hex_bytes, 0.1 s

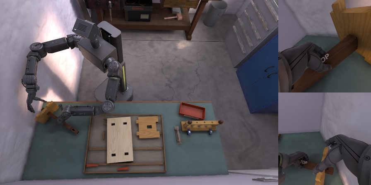R -669 1053 370, 40 86 -31, -60 0 -80, 81, tips 13 -11 103, 18 89 104, 4 89 105, -11 90 102, -24 88 86. L -593 1237 314, -30 93 20, 61 3 79, 24, tips 14 -19 105, 17 -56 106, 3 -55 106, -11 -53 102, -23 -51 92. Base. Camera 1306, 4 90 43, 100 -5 0

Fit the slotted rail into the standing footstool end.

800800800800800800001800800800800800800800800800800800800800800800800800800800800800A648018147FE8007EA7FF7FF7DE801800800800800800800800800800
